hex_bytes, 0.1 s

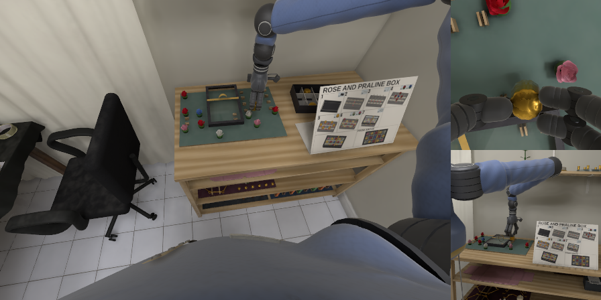R 142 615 672, 0 100 0, -14 0 -99, 24, tips 0 -25 158, 15 22 160, -15 22 160. Base. Head -6 57. Camera 718, 0 84 55, 100 0 0

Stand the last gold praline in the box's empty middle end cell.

90C7618027F97F8798F02800800800800800800800800800800800800800800
